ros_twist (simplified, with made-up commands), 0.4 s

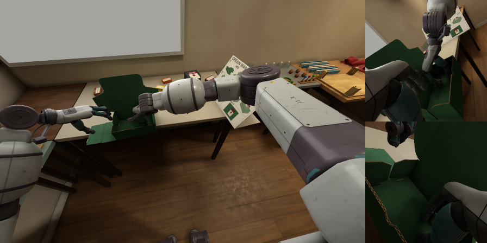R 699 145 23, 0 1 -100, 87 50 0, 27, tips 22 34 153, 30 81 154, 5 81 154. L 633 335 130, 24 -19 -95, -51 81 -29, 86, tips 21 -5 154, 30 -111 155, 6 -111 155. Base. Head -10 50. Camera 174 -14 618, 63 -11 -77, -17 -98 0

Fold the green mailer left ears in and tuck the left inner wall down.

right_twist: {linear: {x: 0.000, y: 0.000, z: 0.000}, angular: {x: 0.00, y: 0.00, z: 0.00}}
right_gripper: {position: 0.005}
right_thumb: {thumb_x: -0.004, thumb_y: 0.037, thumb_z: -0.007}
right_index: {index_x: -0.001, index_y: -0.021, index_z: -0.006}
right_middle: {middle_x: 0.003, middle_y: -0.009, middle_z: -0.003}
left_twist: {linear: {x: -0.064, y: 0.069, z: -0.011}, angular: {x: 0.58, y: -0.60, z: -1.02}}
left_gripper: {position: 0.086}
left_thumb: {thumb_x: 0.000, thumb_y: 0.000, thumb_z: 0.000}
left_index: {index_x: 0.000, index_y: 0.000, index_z: 0.000}
left_middle: {middle_x: 0.000, middle_y: 0.000, middle_z: 0.000}
cmd_vel: {linear: {x: 0.000, y: 0.000}, angular: {z: 0.000}}
head: {pan: 0.00, tilt: 0.00}
